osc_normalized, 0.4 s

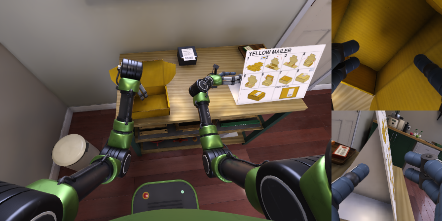R 637 -426 162, 9 -99 7, -89 -4 45, 45, tips 0 -31 146, 12 30 147, -12 31 147. L 604 89 125, 5 -15 -99, 84 54 -4, 69, tips 0 44 145, 12 -42 147, -12 -42 147. Base. Head -5 59. Camera 102 -7 759, 51 -5 -86, -9 -100 0

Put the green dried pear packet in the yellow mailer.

[0.003, -0.087, 0.000, 0.000, 0.000, 0.000, 0.46, 0.000, 0.029, 0.000, 0.000, -0.032, 0.000, 0.000, -0.038, 0.000, 0.000, 0.000, 0.000, 0.000, 0.000, 0.000, -0.10, 0.000, 0.000, 0.000, 0.000, 0.000, 0.000, 0.000, 0.000, 0.000, 0.000, 0.000, 0.000, 0.000, 0.000]
